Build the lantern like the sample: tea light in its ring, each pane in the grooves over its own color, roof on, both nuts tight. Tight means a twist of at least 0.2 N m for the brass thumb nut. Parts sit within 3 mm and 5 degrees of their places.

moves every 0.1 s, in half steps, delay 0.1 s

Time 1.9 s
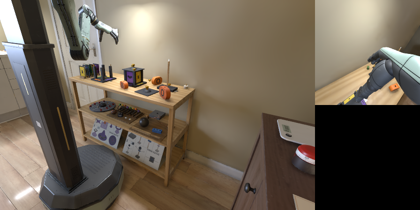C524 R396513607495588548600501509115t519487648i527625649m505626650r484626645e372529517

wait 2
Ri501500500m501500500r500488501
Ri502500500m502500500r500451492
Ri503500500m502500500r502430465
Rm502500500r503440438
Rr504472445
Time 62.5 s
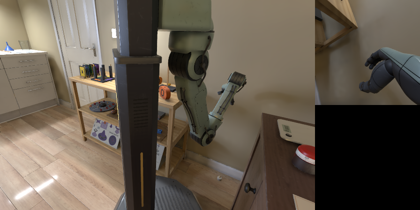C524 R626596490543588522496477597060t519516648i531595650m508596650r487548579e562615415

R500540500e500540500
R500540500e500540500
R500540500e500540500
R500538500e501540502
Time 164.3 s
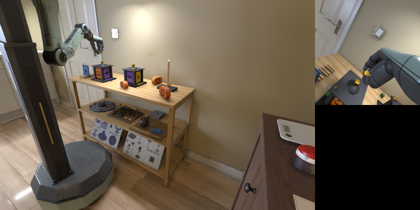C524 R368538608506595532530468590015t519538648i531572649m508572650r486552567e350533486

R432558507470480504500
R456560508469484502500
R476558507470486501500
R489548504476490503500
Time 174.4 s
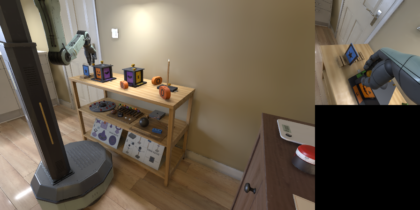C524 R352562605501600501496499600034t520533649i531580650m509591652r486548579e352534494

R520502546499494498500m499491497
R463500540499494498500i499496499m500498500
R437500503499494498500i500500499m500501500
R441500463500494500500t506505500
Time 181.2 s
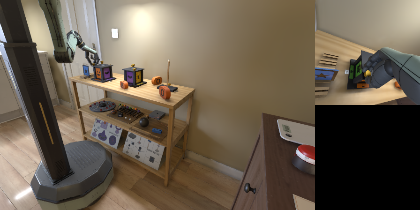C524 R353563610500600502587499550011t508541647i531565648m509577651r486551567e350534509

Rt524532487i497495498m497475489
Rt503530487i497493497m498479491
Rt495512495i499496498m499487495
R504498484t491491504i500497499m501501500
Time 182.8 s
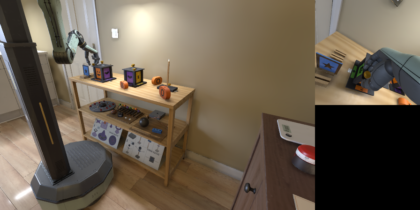C524 R352562611500600500564500576035t517527649i531580650m508581650r486549578e351534505

R507500449500478500500
R546500452501478502500
R572500481498480501500m498490497
R546500524497482499500m499491497
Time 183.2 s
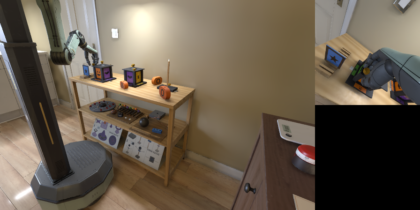C524 R355562606500600501550499587034t519532649i533586651m509583651r486548579e353534497

R494500557500480500500i498495499m500498499
R448502542500480500500i499499500m500501501
R428500501500480500500
R463498461503480501500t510508499
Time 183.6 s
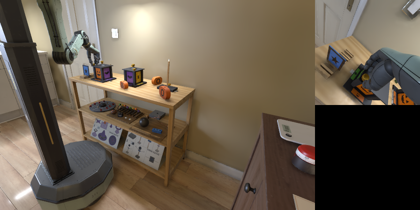C524 R353563612500600499536501593034t515527649i530580650m508580650r486548580e352534502

R520500439502480499500
R560500467501478502500t501501499
R572502508498480501500t499499500m499489497
R539502538497482499500m499488496
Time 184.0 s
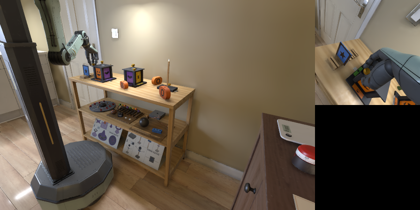C524 R356562606500600501519499598034t520533648i532586651m508584651r486548580e352534494

R477500551500480500500i499495499m500498499
R440500520500480500500i500499500
R433498477500480500500t504504500
R477498453502480499500t508509500i500501500
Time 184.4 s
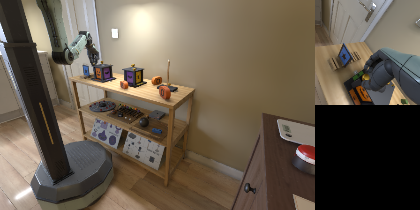C524 R352563611500600499504501600033t516527649i530580650m508579649r486548580e352534501

R538500450500480500500t502503500
R567500488499480503500
R567502530498480501500
R521502548499480498500t499499500i498496499m499489497
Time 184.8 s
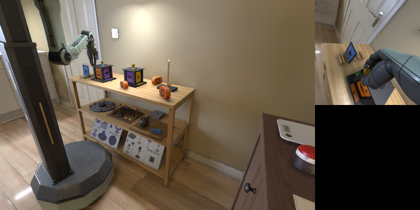C524 R357562607500600500487500599033t520533649i532586651m508584650r486548580e352534496

R463500540500480500500i499495499m500498500
R438498497500480500500i500499500
R443498455500480500500t504504500m500502501
R492500447502480499500t508509499
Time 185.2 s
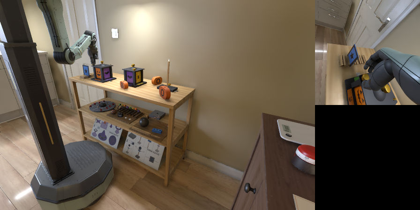C524 R351562610500600500472500596034t516527649i530580650m508579650r486548580e353534504

R550500466500480500500t503503499m500501500
R567500511499480503500t500501500
R556504551498482501500m499489497
R516502535499488498500m499489497
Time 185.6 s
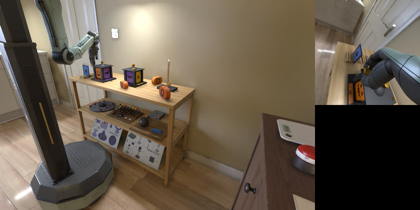C524 R357562607499600500456499590033t520532649i532586651m508584651r486548580e353534502

R472500496499492498500i499496499m500498499
R465500481500472500500i500499500m500501500
R484498489500442500500
R501498502500444500500
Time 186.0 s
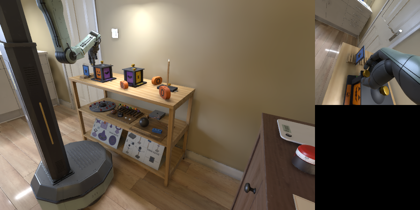C524 R354562608500600500440500580029t519532649i531580650m508580649r486548580e355534508

R506500506500472500500
hold
hold
hold
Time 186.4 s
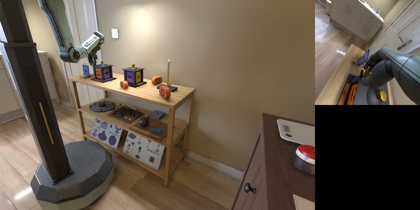C524 R355563609501600500426500567029t519532649i531580650m508580649r486548580e357533514

hold
R502502503
R503504505
hold
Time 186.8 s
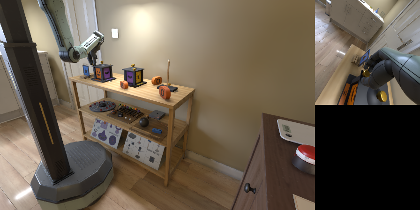C524 R355563609500600500426500567029t519532649i531580650m508580649r486548580e357533514

hold
Rt500502500i500499500
Rt500505500i500495500m500496501
Rt500506500i500495500
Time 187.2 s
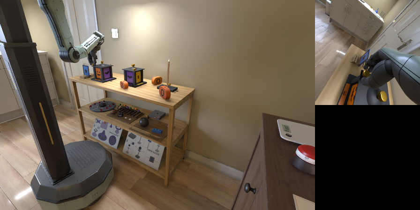C524 R355563609501600500426500567028t519533649i531579650m508580649r486548580e357533514

Rt500506500i500495500m500495500
Rt500500499i500495500m500494500
Ri500497500m500494500
Rt500505499m500498499
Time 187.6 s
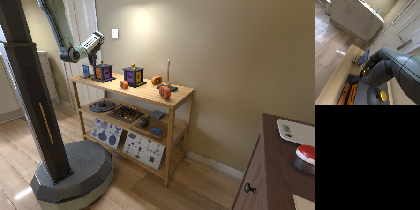C524 R355563609501600500426500567020t519536649i531574651m508575651r486548580e357533514

Rt502520495i499493497m500494496r500500498
Rt503532490i498487495m499489494r500500496
R500500500t504536486i497484494m499485493
R498500501500502500500r500500496
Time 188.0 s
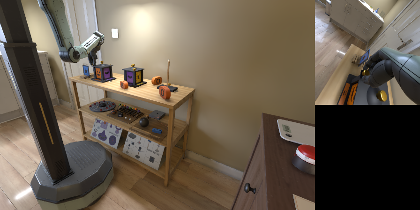C524 R355563609501600500426500567016t519539649i531573650m508574650r486548577e357533514

R498500501500524500500i497483494r500500497
R498500501501554502500r500501497
R499500503501570502500r500501497
R499498503500572500500
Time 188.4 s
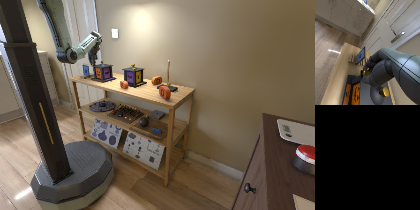C524 R355563609500600500446500584014t516539648i531572650m508574650r486549573e355534509

R500498504502568499500t510533487m499484493r500501497
R502498503502566499500
R504496502502564499500t516533487i497489496r500501497
R506496503500564500500t518533487i497490496m499483492r500501498
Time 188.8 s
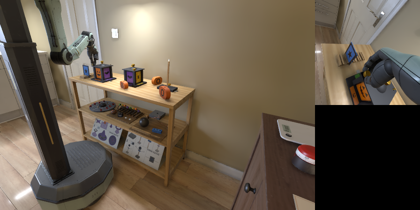C524 R354563609499600500494500600011t509541647i531568649m508574650r486550570e352534499

R506496503499566498500t521533487m499482491r500501498
R508496502499566498500
R510496501499566498500t526532487m499479491
R512496500499572498500t529532487i498495497m499478490r500501500
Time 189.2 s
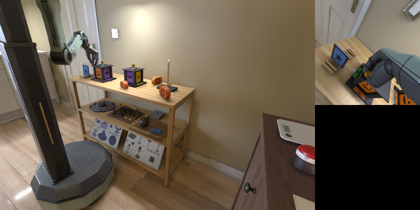C524 R353563609499600500539500592008t503543646i531563647m507577650r486551567e352534498

R512496497499576498500t532532487
R504496500498576501500t530531487i496487494m501485492
R501496502497574499500t529533487i495482494m501485494
R493496509499548498500t513530488i496482494m500494498
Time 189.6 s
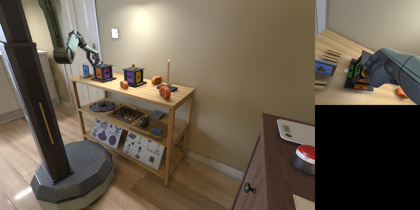C524 R356563608500600501581500559003t510545646i532573650m507562644r486552567e351534506

hold
R492498510498504501500
Rt515529489i495481493m500493498
Ri495481493m500493498
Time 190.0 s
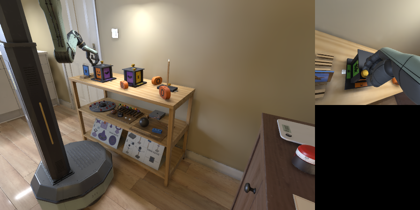C524 R356563608501600501589499546000t507548645i533572650m507562645r486552567e349534511

R492496510t514520493i496486495m500498500r500499502
R493496509t511502499i498498498m501509502r500499506
Rt508487502i500506499m501516503r501496509
R493494509t508484503i500508500m501517504r500499508
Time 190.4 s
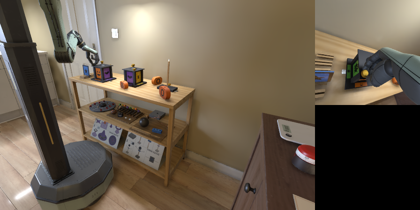C524 R355563608500600500589499546004t507547645i532573650m507566646r486551571e349533511

R495496508t511484503i499508500m501512503r500499506
Rt512491501i499504500m500504501r500500504
R502504499t506498500i499500500m500501500
R501502497498496501500t502502500
